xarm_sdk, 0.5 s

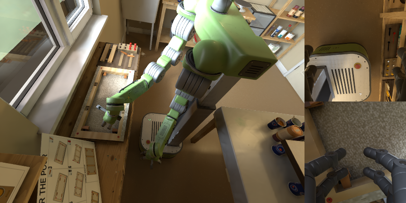R 445 220 845, 23 -8 -97, -29 -96 1, 26, tips 18 -21 146, 18 21 147, -18 21 147, -18 -20 146. L 148 353 569, 0 -1 -100, 99 -11 0, 126, tips 18 74 147, 18 -74 147, -18 -74 147, -18 74 147. Base. Camera 278 583 1636, -9 -57 -82, -99 -5 14
right.set_servo_cartesian([444.7, 220.4, 844.6, 179.4, -14.1, -16.8])
right.set_gripper_position(175)
right.move_thumb(18.4, -21.0, 146.3)
right.move_index(18.4, 21.0, 146.8)
right.move_middle(-18.4, 20.7, 146.6)
right.move_ring(-18.4, -20.1, 146.5)
left.set_servo_cartesian([148.1, 352.7, 569.4, -180.0, 0.3, 83.5])
left.set_gripper_position(850)
left.move_thumb(18.4, 74.0, 146.6)
left.move_index(18.4, -74.1, 146.5)
left.move_middle(-18.4, -74.1, 146.5)
left.move_ring(-18.4, 74.1, 146.5)
base.move(0.0, 0.0, 0.0)

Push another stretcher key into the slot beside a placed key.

right.set_servo_cartesian([445.3, 210.5, 846.7, 180.3, -13.8, -17.0])
right.set_gripper_position(176)
right.move_thumb(18.4, -21.6, 146.9)
right.move_index(18.4, 21.8, 147.0)
right.move_middle(-18.4, 20.4, 146.7)
left.set_servo_cartesian([148.0, 345.7, 573.6, -179.9, -0.4, 83.5])
base.move(-0.1, -72.3, -0.2)
